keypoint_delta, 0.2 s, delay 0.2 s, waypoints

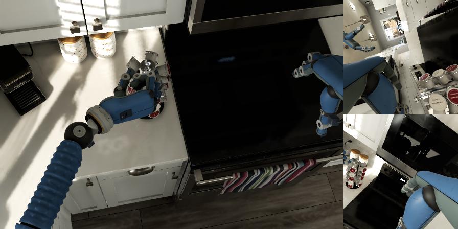R 468 1032 505, 0 100 0, -20 0 98, 154, tips 26 -17 196, 37 167 199, 7 168 200, -22 168 194. L -12 1217 666, 13 24 96, -99 11 10, 32, tips 27 -34 198, 27 -115 200, 11 -70 120, -19 -64 107. Camera 1603, 6 92 40, 100 -7 0

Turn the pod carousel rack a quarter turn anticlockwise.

R500499499 L498524526520483504510489498t500500500i500500500m500500500r500500500
